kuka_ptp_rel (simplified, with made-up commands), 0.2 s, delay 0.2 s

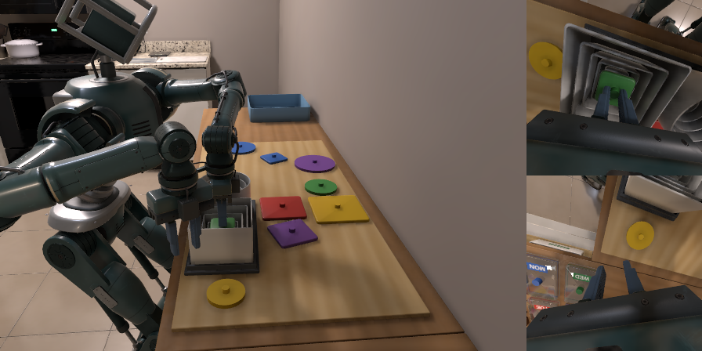R joints 127 87 -113 118 -82 101 -99, 342 -401 185, 0 0 -100, 76 65 0, 32. L joints 102 -19 -102 71 106 -79 101, 364 -182 114, 0 0 -100, -24 97 0, 16. Torso joints 324. Base. Camera 570 -1016 625, -11 90 -42, 99 12 0

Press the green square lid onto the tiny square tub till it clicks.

R: PTP_REL {A1 -0.04, A2 0.02, A3 -0.03, A4 0.03, A5 -0.05, A6 -0.06, A7 0.00}
L: PTP_REL {A1 -1.06, A2 -0.13, A3 -1.02, A4 -0.01, A5 -0.70, A6 1.00, A7 0.11}
L: GRIP(8.0)
